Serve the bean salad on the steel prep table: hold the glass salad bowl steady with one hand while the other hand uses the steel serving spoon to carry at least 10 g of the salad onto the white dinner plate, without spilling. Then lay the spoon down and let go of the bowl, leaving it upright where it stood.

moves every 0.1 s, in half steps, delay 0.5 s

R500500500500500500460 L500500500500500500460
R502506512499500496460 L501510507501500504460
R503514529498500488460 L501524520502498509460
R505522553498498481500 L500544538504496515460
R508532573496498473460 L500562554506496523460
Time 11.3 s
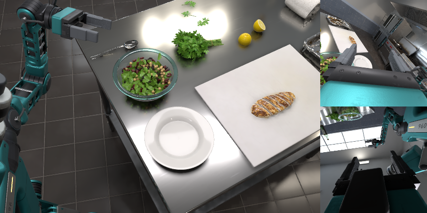C558 R465661277480514597402506479094e460715187 L463649404596507474479460411094e392716410

R511540586495500468467 L498574564508496529465
R511542592493500467500 L498578567508494529500
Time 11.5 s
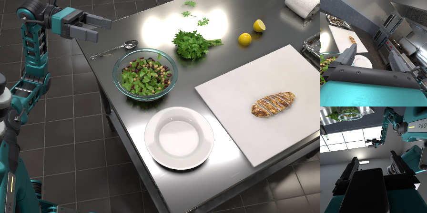C558 R466661278480514597402506479094e460715187 L463649404596507474479460411092e392716410

R512542594494498464500 L499578568508492529500
R512544594494498464500 L499578571510492531500
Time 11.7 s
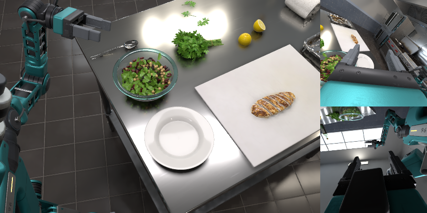C558 R466663282480516597403511478080e462715188 L463652407596512475481460410074e392716410

R512544594494500464500 L497568562510492525500
R512542594494500464500 L496556549508492519500
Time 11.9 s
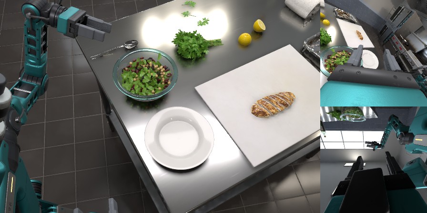C558 R467667291481520596405522477062e466714193 L463660414595522477487461409056e390717409

R515542594495500465500 L498554548506492521500
R515542594495500465500 L499562555509492524500
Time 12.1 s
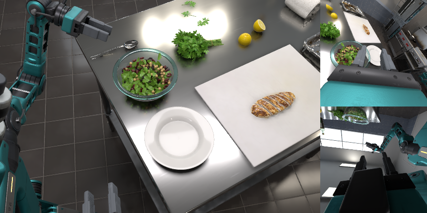C558 R468671301484525596409533476044e470714199 L463669421592533480493463408038e388716409

R513542592494498464500 L498568561510490525500
R513542595494498464500 L495572566510488525500
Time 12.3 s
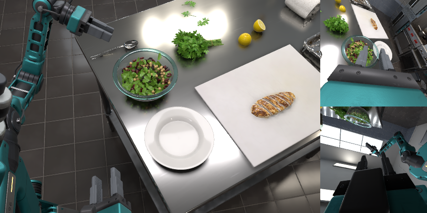C558 R470676312486529595415545474043e474714207 L463677429589544484500466406034e386715410

R513542595494500464500 L495566563511488522500
R515542594494500464500e500496575 L497556554510488518500
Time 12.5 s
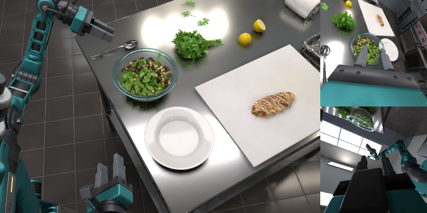C558 R471681322490533594422556472043e477713214 L463683434586550487505468405034e385715410

R515540594495500465500 L498554548511488517500
R515542594495498465500 L496558552511490517500
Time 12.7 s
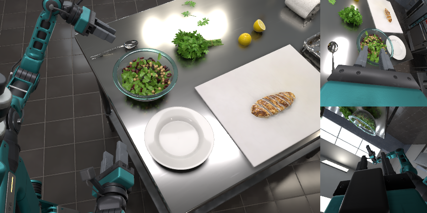C558 R472686333494536593430565471043e479713222 L462691440581558492510473404034e383714410

R513542592494498464500 L496564555510490518500
R515542591494500464500 L496568552508488516500
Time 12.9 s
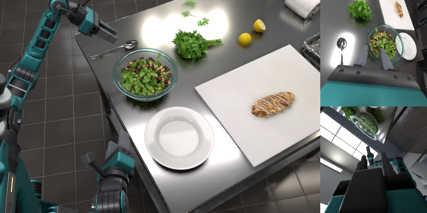C558 R474690343498539592440573468043e481712230 L462699448575566498517478404034e382712411

R514546584496500467500 L496570549509490514500
R515550573496500470500 L497570547510492512500
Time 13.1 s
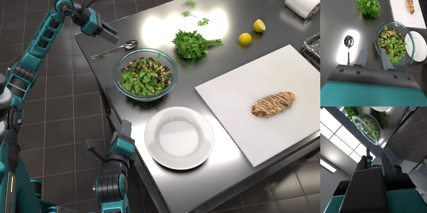C558 R475695354503541591450580466043e481711239 L462705453571571504522482404034e381711411

R516546557495500475500 L498560538508492509500
R513538541498500481500 L499546527505494506500
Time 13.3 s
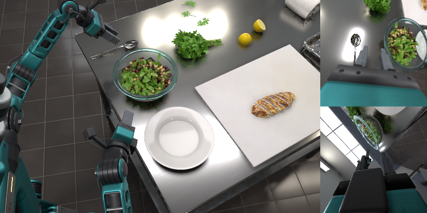C558 R477700364508542590462585464043e481710247 L461711460565575509527488404034e380710412

R509526524498500488500 L500526516504498505500
R505512509499500496500 L499510506
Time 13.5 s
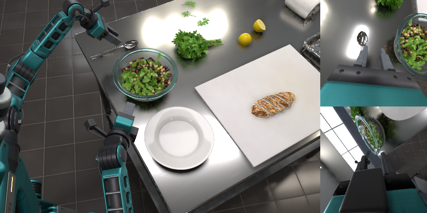C558 R478704374513543589474589462043e479708255 L461719465560579514532493405034e380709412

hold
hold
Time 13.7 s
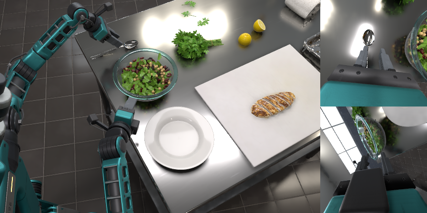C558 R480710382518543589484590460043e477707261 L461727470556581518534498406034e381709412

R500500503500500500492 L500502500500498500492
R503506513 L498512501
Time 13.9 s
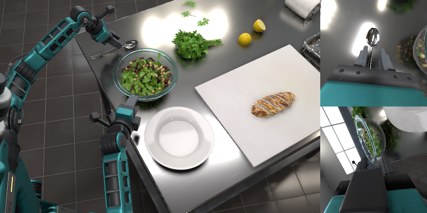C558 R481714385520542588490591459043e476707265 L461732473554582521536500407034e381709412

R505512525 L497524500500498500500
R507514531 L496532501500496500500
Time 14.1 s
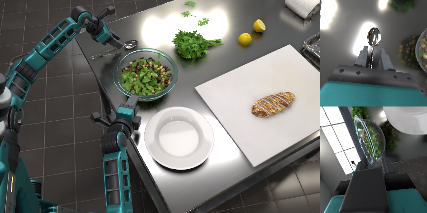C558 R481714386521542588491591459043e475707266 L461732473553582521536500407034e381709412

R508514532 L496532501
R510514531 L498526501500498500500
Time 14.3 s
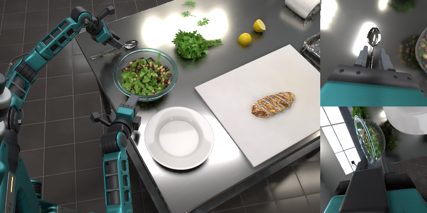C558 R481714386521542588491591459043e475707266 L461732473553582521536500407034e381709412

R507512528 L500518500
R504506517 L500508500
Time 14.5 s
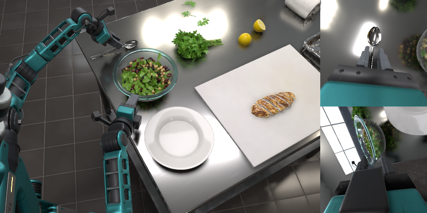C558 R482715388521542588491591459043e475707267 L460734473553582522537500407026e381709412

R501502504
L500504500
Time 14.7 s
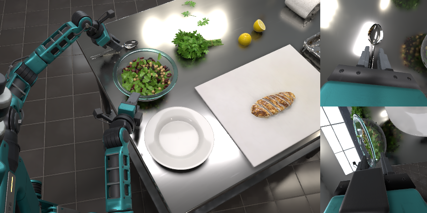C558 R483717392521542588491591459036e473706270 L460737473553582522538500408026e380711411

R500502500500500500466
hold
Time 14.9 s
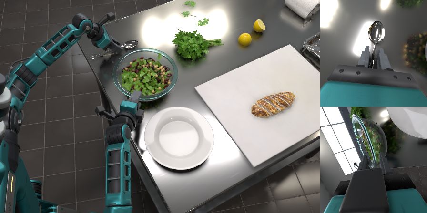C558 R484719395521542588491591459035e472705273 L460740474553582523539500408026e380712410

hold
hold
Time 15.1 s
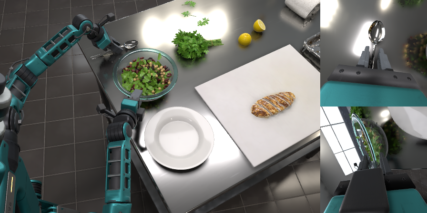C558 R484719396521542588491591459035e471705275 L460740474553582523539500408027e380712410

hold
hold
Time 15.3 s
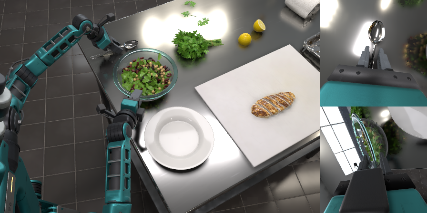C558 R484719396521542588491591459035e471705275 L460740474553582523539500408026e380713410

hold
hold
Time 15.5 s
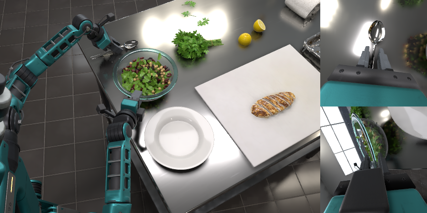C558 R484719396521542588491591459022e471705275 L460740474553582523539500408026e380713410

L500502500
L500500500500500500474
